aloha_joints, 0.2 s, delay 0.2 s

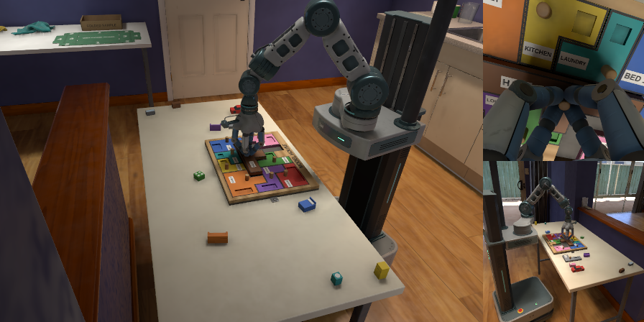R joints -54 90 33 112 0 36 96, 454 -77 56, -1 0 -100, -66 -75 0, 7, tips 0 -12 157, 14 0 157, 0 14 157, -12 0 157. Torso joints 576. Base. Camera 991 853 729, -40 -73 -56, -88 47 3
[-0.948, 1.564, 0.569, 1.955, 0.004, 0.625, 1.670, 0.04, 0.000, -0.012, 0.157, 0.014, 0.000, 0.157, 0.000, 0.014, 0.157, -0.012, 0.000, 0.157, 0.576, 0.000, 0.000, 0.000]

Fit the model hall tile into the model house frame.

[-0.945, 1.550, 0.604, 1.948, 0.016, 0.598, 1.671, 0.00, 0.001, 0.007, 0.146, -0.017, 0.000, 0.135, 0.003, -0.018, 0.135, 0.017, 0.000, 0.136, 0.576, 0.000, 0.000, 0.000]
